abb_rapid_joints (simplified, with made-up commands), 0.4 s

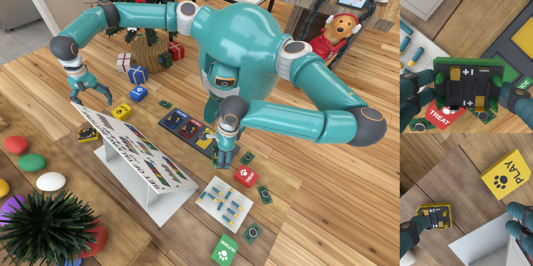R joints 90 73 -60 87 93 -94 -110, 546 -331 133, 1 1 -100, -81 59 0, 89, tips 0 -54 145, 12 53 147, -12 53 147. L joints 97 74 -70 121 -84 87 -73, 420 198 117, 0 0 -100, -80 -60 0, 71, tips 0 46 146, 12 -42 147, -12 -42 147. Torso joints 436. Base. Camera 741 319 711, -48 -32 -82, -60 80 4
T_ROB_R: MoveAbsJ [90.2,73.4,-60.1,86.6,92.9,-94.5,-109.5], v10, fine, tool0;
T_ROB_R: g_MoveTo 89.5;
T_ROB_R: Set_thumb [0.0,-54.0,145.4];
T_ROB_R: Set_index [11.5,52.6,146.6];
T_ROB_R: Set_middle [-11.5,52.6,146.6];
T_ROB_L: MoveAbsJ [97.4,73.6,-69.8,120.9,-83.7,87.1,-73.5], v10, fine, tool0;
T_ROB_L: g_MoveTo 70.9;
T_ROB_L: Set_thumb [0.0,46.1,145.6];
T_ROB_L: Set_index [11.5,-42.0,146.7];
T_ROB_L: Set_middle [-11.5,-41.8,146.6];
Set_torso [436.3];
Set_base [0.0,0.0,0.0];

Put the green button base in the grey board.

T_ROB_R: MoveAbsJ [90.3,73.5,-60.1,86.6,92.9,-94.6,-109.5], v10, fine, tool0;
T_ROB_R: g_MoveTo 90.1;
T_ROB_R: Set_thumb [0.0,-53.4,145.4];
T_ROB_R: Set_index [11.5,52.2,146.5];
T_ROB_R: Set_middle [-11.5,52.2,146.5];
T_ROB_L: MoveAbsJ [94.0,70.7,-72.5,131.4,-89.9,83.5,-94.8], v200, fine, tool0;
T_ROB_L: g_MoveTo 56.0;
T_ROB_L: Set_thumb [0.0,31.4,144.7];
T_ROB_L: Set_index [11.5,-30.4,145.8];
T_ROB_L: Set_middle [-11.5,-30.2,145.6];
